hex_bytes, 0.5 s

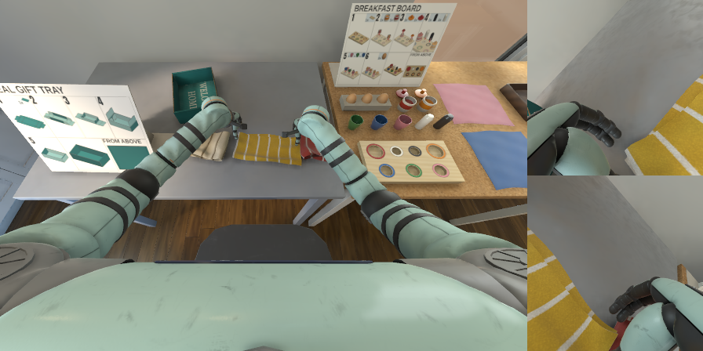R 130 570 441, 0 100 -5, 0 5 100, 48, tips 12 9 104, 18 70 105, 3 70 105. L -105 571 472, 7 99 -8, -11 -7 -99, 48, tips 13 -9 105, 18 -70 105, 3 -69 105. Base. Head 0 60. Camera 1403, 0 90 43, 100 0 0

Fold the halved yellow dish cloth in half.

8207BA69C68D80F7439668078637FA8007AD7FA8007B17FB86A84668D97D718B0696780479F7FC8068567FB7FF841801800800800800800
